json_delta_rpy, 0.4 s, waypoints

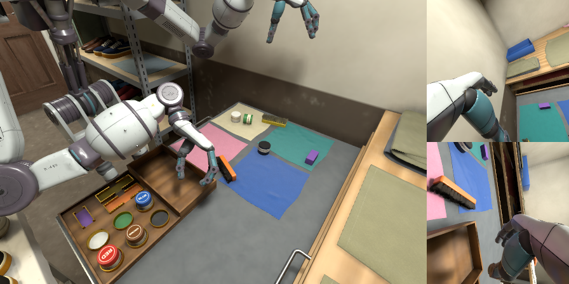R 534 -87 120, 15 -66 -73, 98 22 -1, 55, tips 22 21 153, 30 96 155, 6 96 155. L 634 427 420, 17 4 -98, -96 -22 -18, 119, tips 21 14 152, 30 -130 154, 6 -130 154. Base. Camera 804 -412 606, -39 66 -64, 87 50 -2

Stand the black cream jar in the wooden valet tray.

{"right": {"position": {"x": 49.2, "y": 151.3, "z": 2.6}, "rotation": {"roll": 0.6, "pitch": -0.1, "yaw": 7.9}, "thumb": {"thumb_x": -0.1, "thumb_y": 0.1, "thumb_z": 0.0}, "index": {"index_x": 0.0, "index_y": 0.1, "index_z": 0.0}, "middle": {"middle_x": 0.0, "middle_y": 0.1, "middle_z": 0.0}}, "left": {"position": {"x": -0.1, "y": 0.0, "z": -0.7}, "rotation": {"roll": -0.1, "pitch": 0.0, "yaw": 0.0}}, "base": {"forward": -0.1, "left": 0.0, "turn_left": 0.0}}
